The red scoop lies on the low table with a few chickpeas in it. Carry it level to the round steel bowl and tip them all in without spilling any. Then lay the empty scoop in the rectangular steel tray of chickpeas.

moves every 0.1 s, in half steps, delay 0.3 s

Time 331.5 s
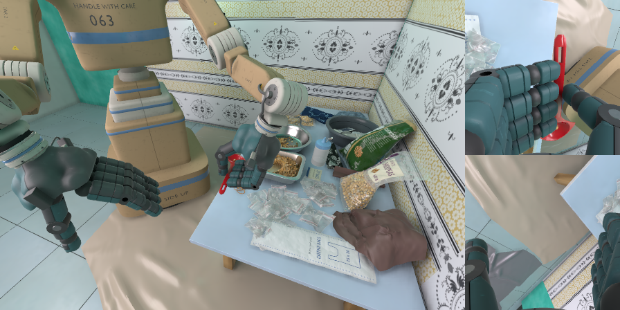C536 R434590320535594505586466538157t500404681i543593684m514593684r486593684l457593684e366538387 L501602365462592511412460525006t500542681i543510666m514510666r486510666l457510666e494529435

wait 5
R499502502 L497500505e499492487
R498514503e505510492 L497512505e499506487
R498528503e504528490 L497528505502500501500e500526488
R498542503e504544490 L497540505e502542489
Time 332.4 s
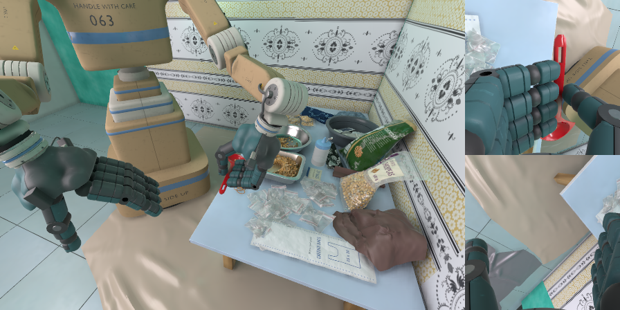C536 R434590320535594505586466538157t500404681i543593684m514593684r486593684l457593684e366538387 L501602365462592511412460525006t500542681i543510666m514510666r486510666l457510666e494529435

R499550502500500500500e504548490 L497548505e502548489
R498550503e504546490 L498548503e502546489
R499540502500500500500e504544490 L498542503e504546490
R499536502e502544489 L498536503e503548492
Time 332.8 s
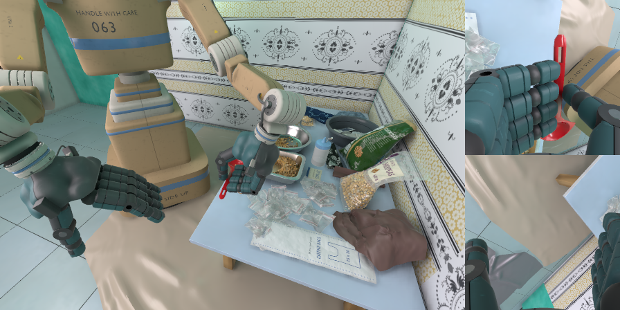C536 R434599321534594506586466537157t500404681i543593684m514593684r486593684l457593684e366548386 L501611366462592512412460524006t500542681i543510666m514510666r486510666l457510666e495540435

R499536502e502544489 L498534503e504548493
R498538503e502546489 L498536503e504546490
R499536502e502544489 L498536503e504546490
R499536502e502544489 L498536503e504546490
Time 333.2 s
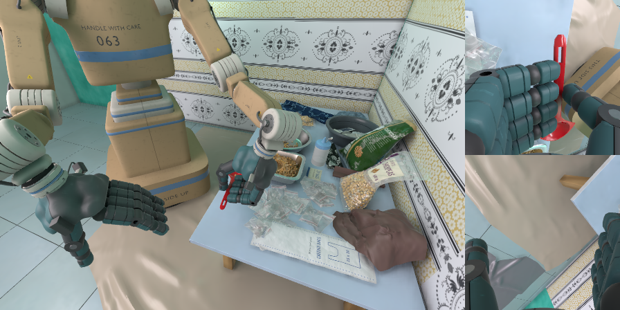C536 R434609321534594506586466537157t500404681i543593684m514593684r486593684l457593684e366560386 L501621366462592512412460524006t500542681i543510666m514510666r486510666l457510666e496552436

R497534501e502544489 L499532502e505546492
R497534501e500544488 L499532502e505546492
R500532500e503544488 L497532501e504546490
R500528500e503544488 L497528501e505546492
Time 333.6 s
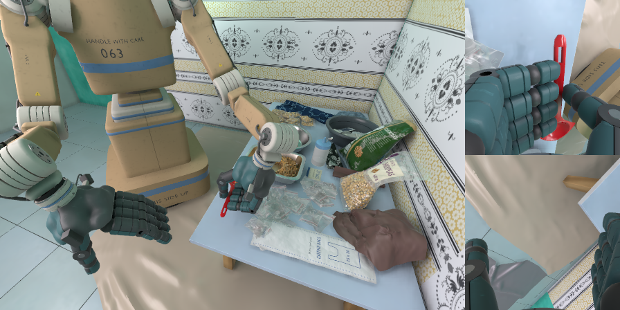C536 R434618321534594506586466537157t500404681i543593684m514593684r486593684l457593684e365571385 L500630366462592512412460524006t500542681i543510666m514510666r486510666l457510666e497564437

R500516500e501542487 L501516498e508544491
R501502498498500499500e502522489 L501502498498500499500e505524492
L500494500
R500492500
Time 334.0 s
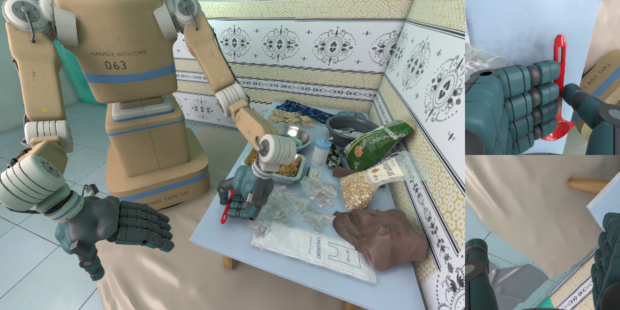C536 R434625321534594506586466537157t500404681i543593684m514593684r486593684l457593684e365582383 L500637366462592512412460524006t500542681i543510666m514510666r486510666l457510666e499576437

hold
hold
hold
hold
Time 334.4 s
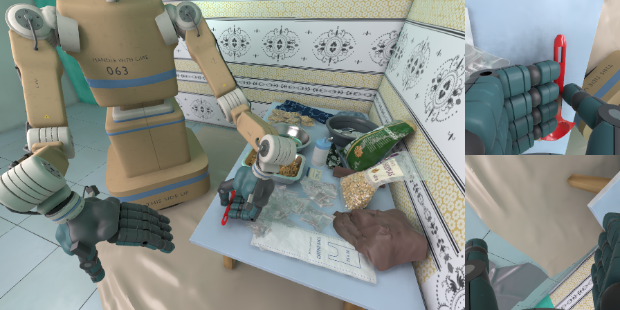C536 R434624320535594505586466538157t500404681i543593684m514593684r486593684l457593684e365582383 L501637366462592511411460525006t500542681i543510666m514510666r486510666l457510666e499577437

hold
L497498498
L493498493
L490500486
L487504483
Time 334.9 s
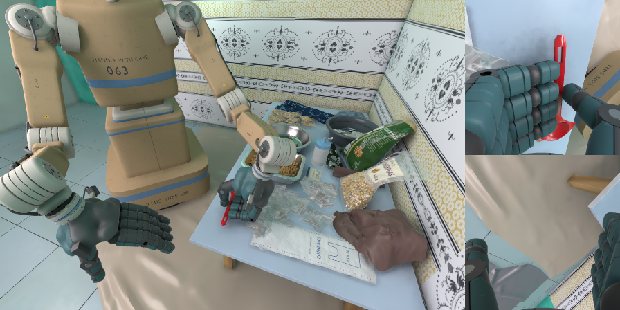C536 R434625320534594505586466538157t500404681i543593684m514593684r486593684l457593684e365582383 L501637365462592511412460525006t500542681i543510666m514510666r486510666l457510666e499577437

L487510483
L488514485
L493512493
L497506498
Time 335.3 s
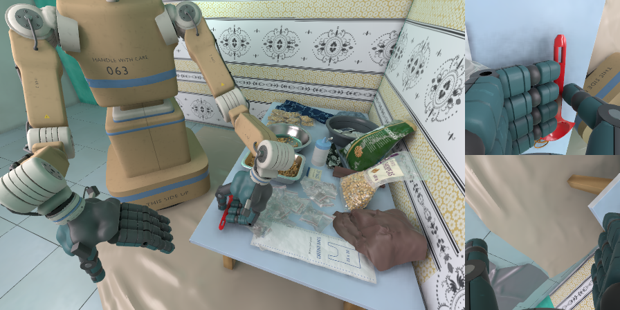C536 R434625320534594505586466538157t500404681i543593684m514593684r486593684l457593684e365582383 L498639361462592512412460525006t500542681i543510666m514510666r486510666l457510666e497575433

L500502500
hold
hold
hold
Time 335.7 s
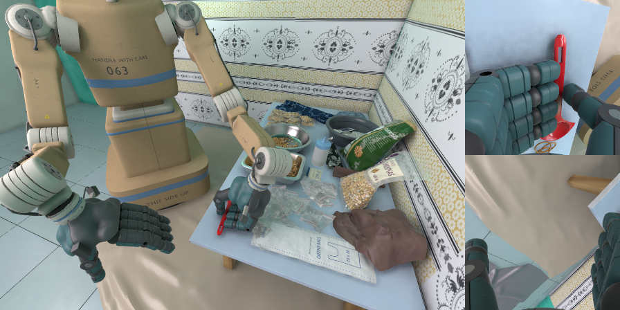C536 R434625320534594505586466538157t500404681i543593684m514593684r486593684l457593684e365583383 L497642360462592512412460525006t500542681i543510666m514510666r486510666l457510666e496574432

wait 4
L500498504500498500500
L500500504
L499496502500500500500
L498494503i500499500m500499500r500499500l500499500
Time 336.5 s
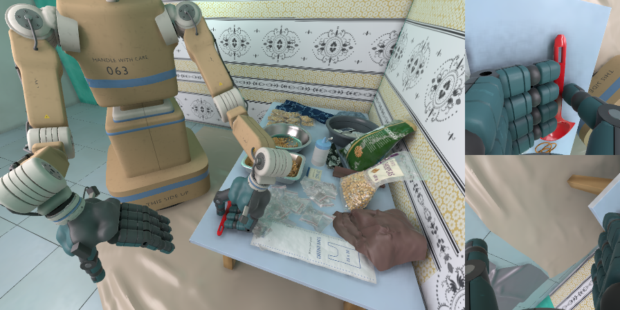C536 R434625320534594505586466538157t500404681i543593684m514593684r486593684l457593684e365582383 L498642360462592511411460524006t500542681i543510666m514510666r486510666l457510666e496575432

hold
hold
Li500501500m500501500r500501500l500501500
Lt500495499i500502500m500502500r500502500l500502500
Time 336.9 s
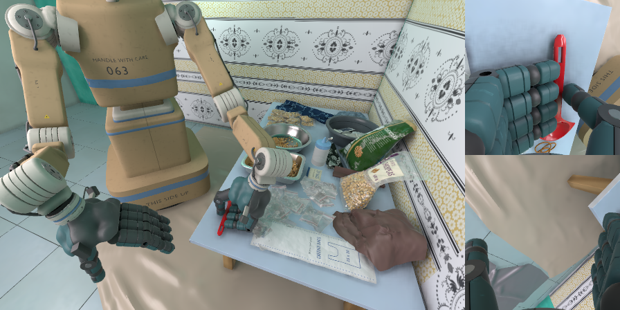C536 R434625320534594505586466538157t500404681i543593684m514593684r486593684l457593684e365583383 L498642360462592512411460524006t500541681i543510666m514510666r486510666l457510666e496575432

hold
hold
hold
Li500501499m500501499r500501499l500501499
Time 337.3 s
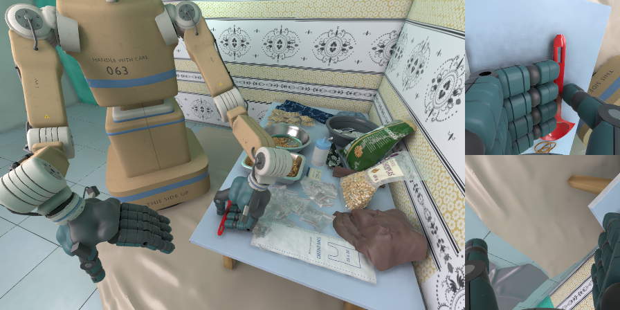C536 R434625320534594505586466538157t500404681i543593684m514593684r486593684l457593684e365582383 L498641360462592512411460524006t500541681i543510667m514510667r486510667l457510667e496575432

Lt500501500i500500501m500500501r500500501l500500501
Lt500507501i500500501m500500501r500500501l500500501
Li500500499m500501500r500501500l500500499
Lt500507500i500500499m500500499r500500499l500500499
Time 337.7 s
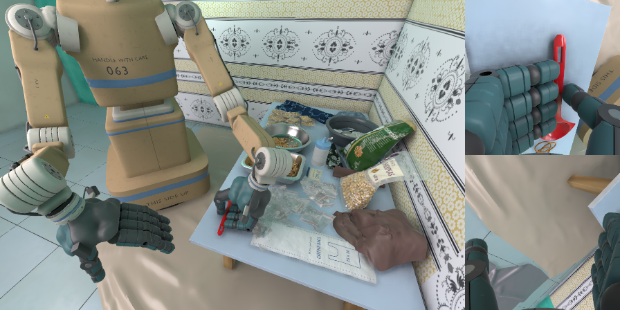C536 R434625320534594505586466538157t500404681i543593684m514593684r486593684l457593684e365583383 L498641360462592512411460524006t500541681i543510667m514510667r486510667l457510667e496575432

Lt500507500
Lt500507500
Lt500507500
Lt500506500
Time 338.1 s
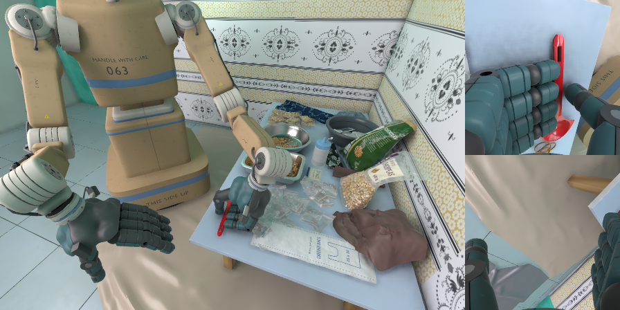C536 R434625320534594505586466538157t500404681i543593684m514593684r486593684l457593684e365583383 L498642360462592512411460524012t500548681i543510667m514510667r486510667l457510667e496575432

Lt500506499
Lt500505499
Lt500505499
Lt500506499
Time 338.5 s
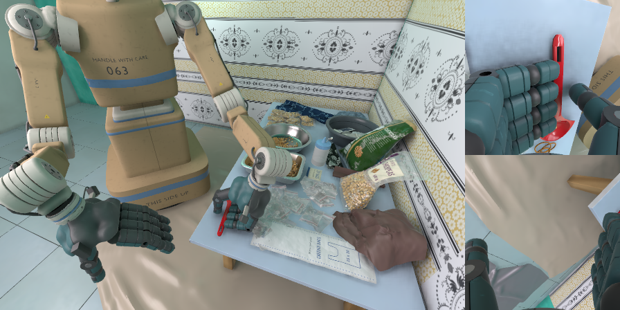C536 R434625320534594505586466538157t500404681i543593684m514593684r486593684l457593684e365583383 L498642360462592512411460524019t500555681i543510667m514510667r486510667l457510667e496575432

hold
Lt500503500
hold
hold
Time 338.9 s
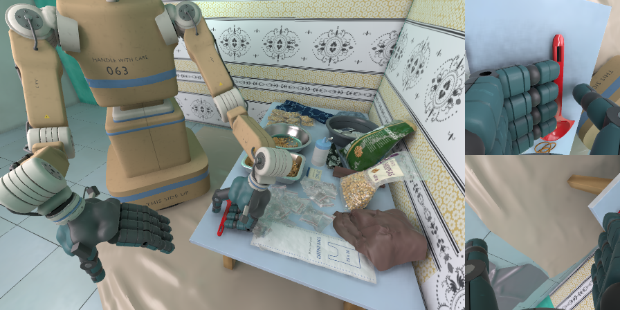C536 R434625320534594505586466538157t500404681i543593684m514593684r486593684l457593684e365583383 L498642360462592512411460524025t500560680i543510667m514510667r486510667l457510667e496575432

hold
L500496504
hold
hold
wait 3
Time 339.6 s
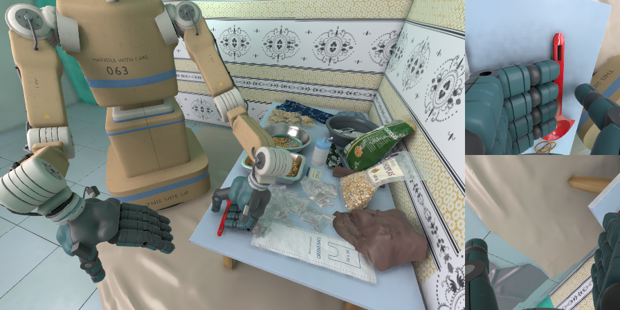C536 R434625320534594505586466538157t500404681i543593684m514593684r486593684l457593684e365583383 L498642361462592512411460524026t500561680i543510667m514510667r486510667l457510667e496575432

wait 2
L499490502
L499482502
L501472503
L503466507501498498500
L507464512500496496500
R501496503 L511464516499494494500
R512496508 L515468524498492492500
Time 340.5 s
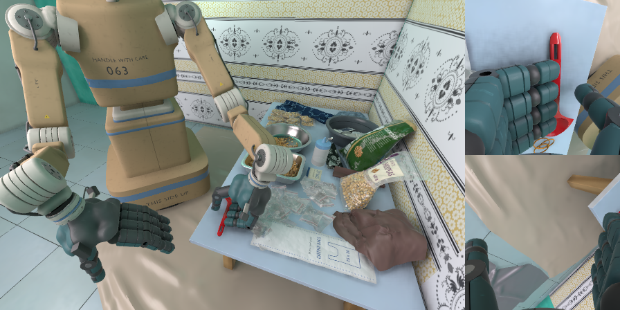C536 R434625320534594505586466538157t500404681i543593684m514593684r486593684l457593684e365583383 L498638361462592511411460524026t500561680i543510667m514510667r486510667l457510667e497575433

R528496516 L522470528498492489500
R550498525 L528478534499490487500
R567502533 L532486539499488487500
R580506539 L536492544498486485500
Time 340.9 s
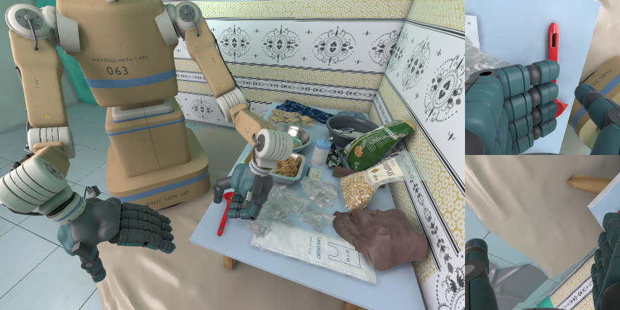C536 R436625321535594505586466538157t500404681i543593684m514593684r486593684l457593684e367583384 L501631365467594508408466520026t500561680i543510667m514510667r486510667l457510667e500579440

R585508542 L536496544498488485500
R582514543 L534500540498488485500
R575518538 L528502534499488487500
R565522532 L520500525499490487500
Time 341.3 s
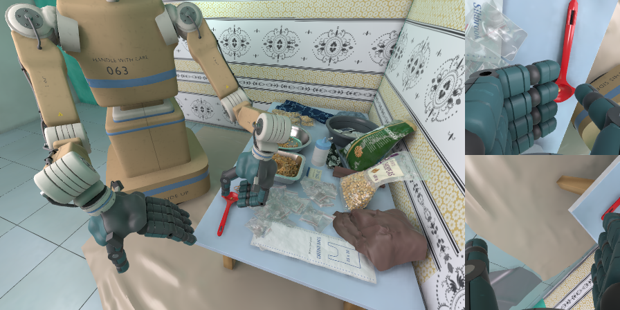C536 R451627328534594505586466537157t500404681i543593684m514593684r486593684l457593684e380582389 L509629373477597504403477511026t500561680i543510667m514510667r486510667l457510667e503583451

R552522526 L513498517499492490500
R536522521 L505498510500494493500
R525518516 L501498503500496496500
R515516510
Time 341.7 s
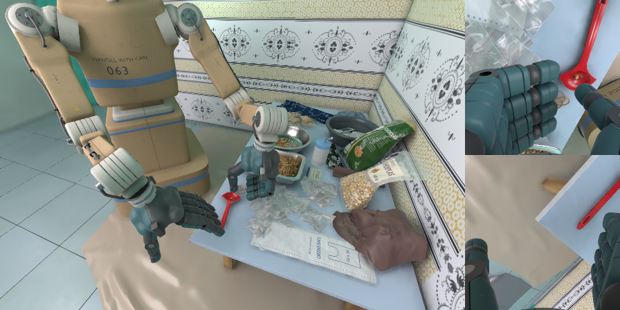C536 R467632336534594505587467537157t500404681i543593684m514593684r486593684l457593684e390580394 L515630379487599501401487503026t500561680i543510667m514510667r486510667l457510667e505585458

R508512505501500498500
R502506504
R499500502
R499498502
